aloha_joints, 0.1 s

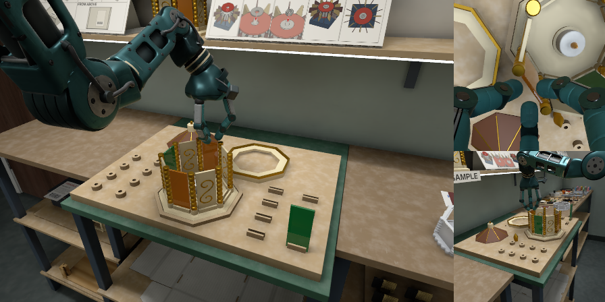R joints 19 17 92 -37 -91 -122, 446 -198 948, -5 -1 -100, -10 100 -1, 17, tips 0 -17 152, 15 9 152, -14 8 152. Torso joints 811. Base. Camera -156 -240 1242, 87 1 -49, 0 -100 -1
[0.326, 0.290, 1.602, -0.652, -1.588, -2.125, 0.11, 0.000, -0.017, 0.152, 0.015, 0.009, 0.152, -0.014, 0.008, 0.152, 0.811, 0.000, 0.000, 0.000]

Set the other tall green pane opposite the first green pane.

[0.369, 0.283, 1.662, -0.670, -1.661, -2.118, 0.12, 0.000, -0.016, 0.152, 0.015, 0.008, 0.152, -0.014, 0.008, 0.152, 0.811, 0.000, 0.000, 0.000]
